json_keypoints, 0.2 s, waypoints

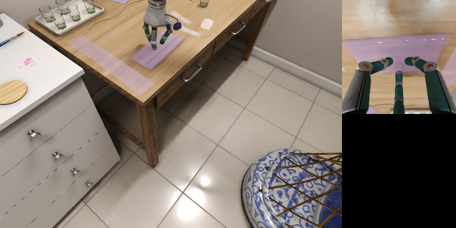R 872 140 785, 8 0 -100, 50 87 5, 32, tips 0 -24 146, 21 12 147, -20 12 147. Camera 412 639 1289, 34 -45 -83, -78 -62 2
{"arm": {"points": [861.7, 139.6, 904.1, 859.0, 117.8, 783.3, 884.7, 162.5, 785.7], "thumb": [0.0, -24.1, 146.4], "index": [20.5, 11.9, 146.7], "middle": [-20.5, 11.8, 146.5]}}

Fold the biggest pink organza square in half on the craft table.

{"arm": {"points": [862.6, 139.4, 915.2, 857.0, 112.3, 794.2, 888.7, 167.5, 797.1], "thumb": [0.0, -29.1, 146.4], "index": [25.5, 14.9, 146.7], "middle": [-26.2, 15.3, 146.5]}}
